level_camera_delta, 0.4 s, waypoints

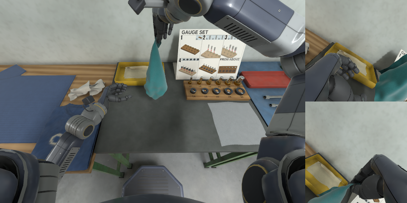R 18 210 432, -8 96 29, -24 -30 92, 0, tips 13 39 125, 17 50 125, 4 48 126, -13 47 122, -28 49 109. L -123 424 360, 84 30 45, 46 5 -89, 47, tips 15 -16 124, 21 -78 125, 4 -78 125, -12 -78 122, -28 -80 109. Base. Head 0 54. Camera 582, 0 81 58, 100 0 0

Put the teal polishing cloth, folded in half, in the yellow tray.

R501500500t504524490i502486495m501493497r500500500l500500500 L509509497502495485500t500500500i500501500r500500500l500500500 B500500500
